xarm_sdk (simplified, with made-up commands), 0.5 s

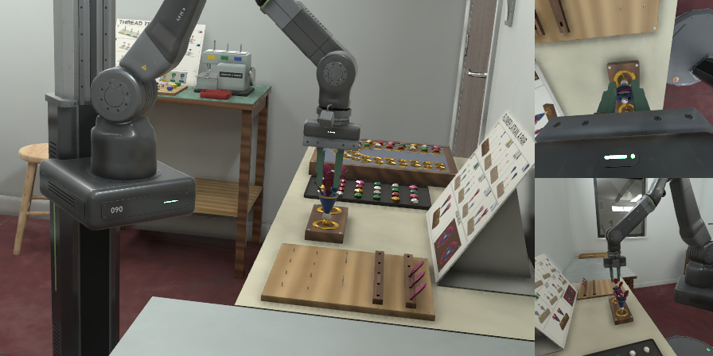R 446 267 118, 0 0 -100, -71 -71 0, 23. Base. Camera 1569 -739 538, -77 58 -27, 59 81 6
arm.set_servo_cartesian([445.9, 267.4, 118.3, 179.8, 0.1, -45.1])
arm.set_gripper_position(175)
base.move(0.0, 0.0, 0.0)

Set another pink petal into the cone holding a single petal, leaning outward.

arm.set_servo_cartesian([446.1, 268.1, 107.2, 179.8, 0.1, -45.1])
arm.set_gripper_position(137)
base.move(0.1, -0.1, 0.0)
